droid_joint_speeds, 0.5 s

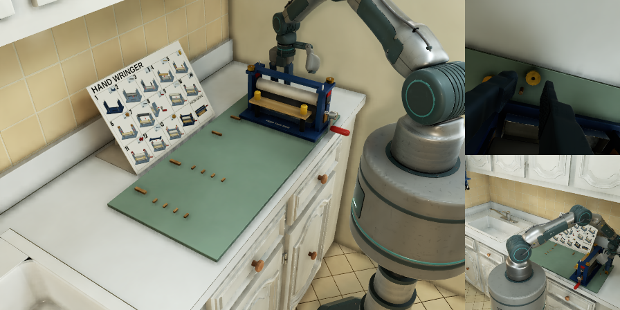R joints 53 62 69 -2 52 -121, 427 -546 74, -5 3 -100, -93 37 6, 36. Torso joints 330. Base. Camera 290 936 852, 18 -78 -60, -98 -22 -2

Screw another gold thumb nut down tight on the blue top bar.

[0.00, 0.03, 0.00, 0.01, -0.03, -0.05, 0.60, 0.000, 0.000, 0.000, 0.000]
